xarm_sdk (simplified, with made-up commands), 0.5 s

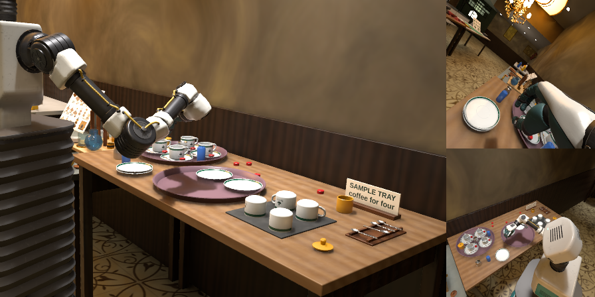R 472 -232 973, 16 47 -87, 26 83 50, 18, tips 15 31 125, 23 64 125, 6 63 125, -10 40 66, -21 39 59. Base. Camera -956 -1320 1320, 85 49 -22, 51 -86 5
arm.set_servo_cartesian([471.9, -231.9, 973.1, 150.2, 0.5, 162.4])
arm.set_gripper_position(158)
arm.move_thumb(14.6, 30.6, 124.6)
arm.move_index(23.2, 63.5, 125.1)
arm.move_middle(6.2, 63.3, 125.1)
arm.move_ring(-9.7, 40.4, 66.1)
arm.move_little(-20.9, 39.0, 59.3)
base.move(0.0, 0.0, 0.0)

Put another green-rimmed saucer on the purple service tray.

arm.set_servo_cartesian([455.4, -170.9, 987.8, 150.5, 0.1, 175.6])
arm.set_gripper_position(162)
arm.move_thumb(14.6, 30.6, 124.7)
arm.move_index(23.2, 63.6, 125.1)
arm.move_middle(6.2, 63.4, 125.0)
arm.move_ring(-9.8, 40.1, 65.7)
arm.move_little(-20.6, 39.0, 59.5)
base.move(0.0, -0.1, 0.0)
